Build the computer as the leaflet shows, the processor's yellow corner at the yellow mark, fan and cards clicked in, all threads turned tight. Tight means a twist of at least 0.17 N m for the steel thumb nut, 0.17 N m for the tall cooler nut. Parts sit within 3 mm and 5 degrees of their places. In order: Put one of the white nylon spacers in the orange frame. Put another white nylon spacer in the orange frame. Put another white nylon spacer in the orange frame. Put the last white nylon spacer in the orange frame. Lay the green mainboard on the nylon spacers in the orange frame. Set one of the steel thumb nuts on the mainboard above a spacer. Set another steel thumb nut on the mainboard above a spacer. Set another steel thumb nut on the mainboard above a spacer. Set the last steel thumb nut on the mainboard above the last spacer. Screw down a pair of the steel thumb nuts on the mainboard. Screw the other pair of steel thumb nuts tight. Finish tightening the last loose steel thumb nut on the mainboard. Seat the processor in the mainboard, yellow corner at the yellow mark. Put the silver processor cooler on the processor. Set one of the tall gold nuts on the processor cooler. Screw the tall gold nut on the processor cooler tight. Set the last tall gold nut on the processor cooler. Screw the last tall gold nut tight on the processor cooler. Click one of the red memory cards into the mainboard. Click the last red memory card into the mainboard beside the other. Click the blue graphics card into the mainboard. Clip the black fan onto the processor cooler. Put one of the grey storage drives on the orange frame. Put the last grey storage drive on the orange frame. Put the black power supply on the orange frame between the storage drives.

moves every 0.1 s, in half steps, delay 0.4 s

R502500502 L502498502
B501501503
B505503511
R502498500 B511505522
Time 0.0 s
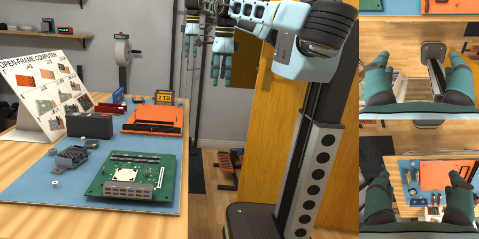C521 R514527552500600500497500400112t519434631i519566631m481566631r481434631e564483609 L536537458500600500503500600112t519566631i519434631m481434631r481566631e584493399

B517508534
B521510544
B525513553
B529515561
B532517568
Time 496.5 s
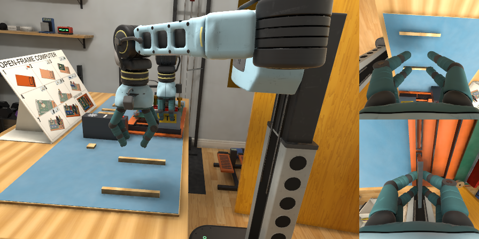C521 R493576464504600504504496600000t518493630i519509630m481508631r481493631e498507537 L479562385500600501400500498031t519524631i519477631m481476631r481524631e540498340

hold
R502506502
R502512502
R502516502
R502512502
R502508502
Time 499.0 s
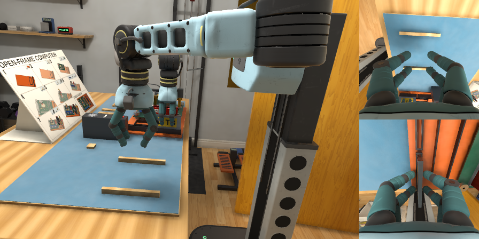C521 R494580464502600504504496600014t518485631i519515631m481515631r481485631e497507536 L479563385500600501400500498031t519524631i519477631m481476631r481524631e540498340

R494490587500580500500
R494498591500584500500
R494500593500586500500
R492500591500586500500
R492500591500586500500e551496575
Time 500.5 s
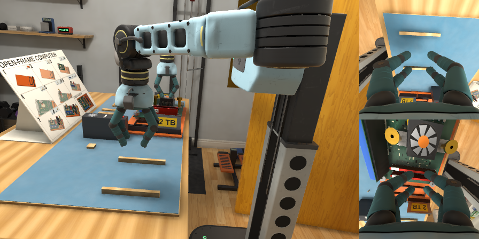C521 R489566508502600499600498504019t518482631i519518631m481517631r481482631e522501577 L479562385500600501400500498031t519524631i519477631m481476631r481524631e540498340

R492498589502584500500e562498524
R492498589502584500500e554498520
R492498591502584500500e551498517
R494500591504586500500
R494500589504586500500
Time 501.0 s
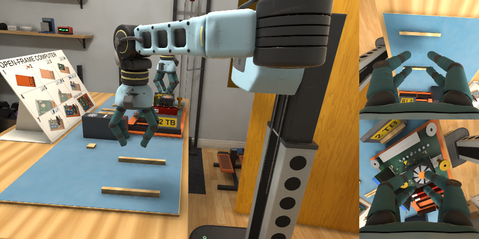C521 R488566527501600498584498445019t518482631i519518631m481517631r481482631e537502586 L479562385500600501400500498031t519524631i519477631m481476631r481524631e540498340

R494504585504584500500
R495512579502578500500
R498532556502556500500
R500548532502534500500
R501542512
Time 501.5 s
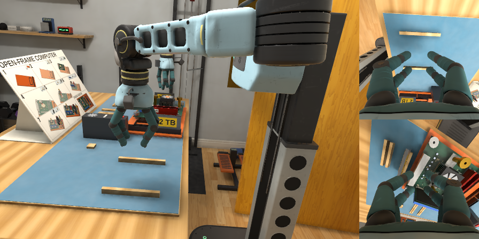C521 R486566546501600499536499407019t518482631i519518631m481517631r481482631e548502589 L479562385500600501400500498031t519524631i519477631m481476631r481524631e540498340

hold
hold
R502500500500500502500
hold
hold
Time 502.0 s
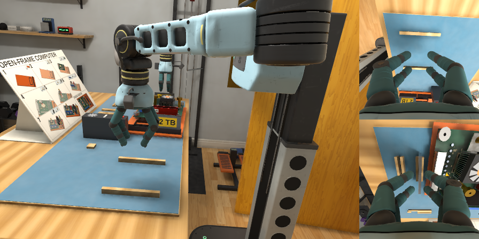C521 R485572556501600499500499400019t518482631i519518631m481517631r481482631e552503590 L479562385500600501400500498031t519524631i519477631m481476631r481524631e540498340

R502518496
R502534494
R502546494
R502544498t500505500i500495500m500494500r500505500
R502534498
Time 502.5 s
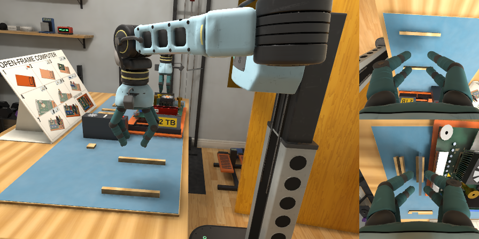C521 R485573557500600500498500400019t518482631i519518631m481517631r481482631e552504590 L479562385500600501400500499031t519524631i519477631m481476631r481524631e540498340

R502520500i500495500m500494500r500505500
Rt500505500i500495500m500494500r500505500
Rt500505500i500495500m500494500r500505500
R502500500t500505500i500495500m500494500r500505500
Rt501500500i500495500m500499499r500500499
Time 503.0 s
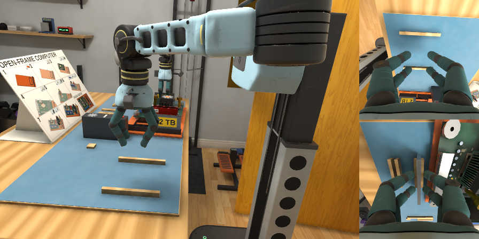C521 R485581556501600500499500400013t518486631i519515631m481514631r481485631e550505590 L479562385500600501400500499031t519524631i519477631m481476631r481524631e540498340

Rt500512494i500482490m500480489r500519490
Rt500524486i500466476m500464474r500535476
Rt500532477i500457461m500456460r500544461
Ri500459463r500543462
R504498498t500530479
hold
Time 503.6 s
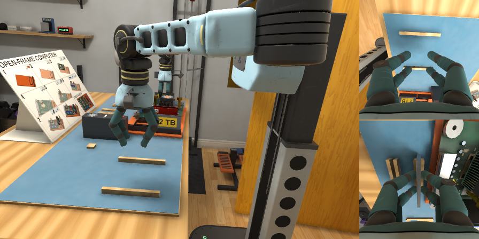C521 R485582556500600500499500400004t519489631i519510632m481509632r481489631e550505590 L479562385500600501400500498031t519524631i519477631m481476631r481524631e540498340

hold
hold
hold
R502470498
R502440500
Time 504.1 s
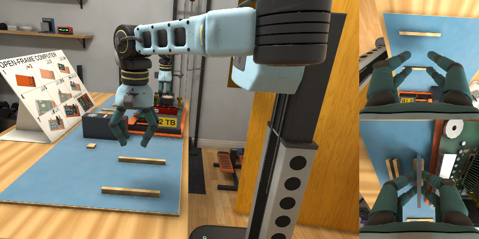C521 R485583556500600500499500400000t519492630i519508630m481507631r481491630e550505590 L479562385500600501400500499031t519524631i519477631m481476631r481524631e540498340

R502404500500496502500
R502384498500490502500
R499382486500478500500
R496394472500466498500
R491424455500448498500
R488452443500434500500e455484489 Le498500502
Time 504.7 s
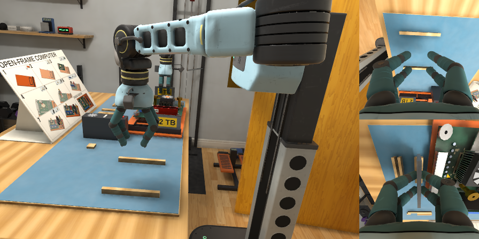C521 R485572556499600500500500400000t519492630i519508630m481507631r481491630e552504590 L479562385500600501400500499031t519524631i519477631m481476631r481524631e540498340

R485476431500424500500e447484486
R485488425500420500500e441486482
R485496421500418500500i500459462r500542463e436490478
R485498421500418500500e434492474
R485498421500418500500e436490472
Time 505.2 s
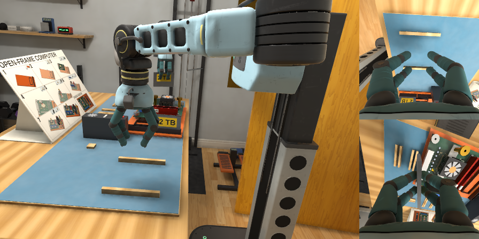C521 R483555548500600500531500405000t519492630i519508630m481507631r481491630e549501590 L479562385500600500400500499031t519524631i519477631m481476631r481524631e540498340

R485498421500420500500
R484500419500420500500
R484498419498418500500
R484498419498418500500
R484498419498418502500
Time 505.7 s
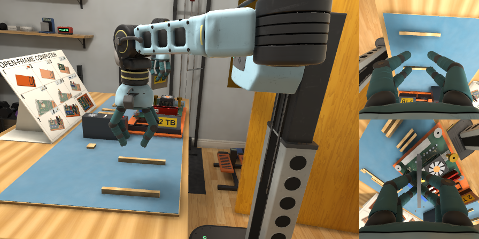C521 R479555532500600500579500438000t519492630i519508630m481507631r481491630e536499585 L479562385500600500400500499031t519524631i519477631m481476631r481524631e540498340

R486500419500420502500
R487500421500420502500e442492448
R485498421500420500500
R485498421498418500500
R485498421498418500500
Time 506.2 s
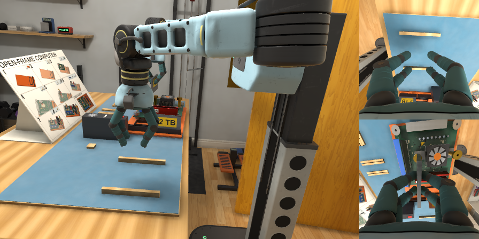C521 R476554517500600500599500487000t519492630i519508630m481507631r481491630e523498577 L479562385500600500400500498031t519524631i519477631m481476631r481524631e540498340

R485498421498418502500
R485498421498420502500
R485498421500420502500
R487500421500420502500
R487500423500418502500
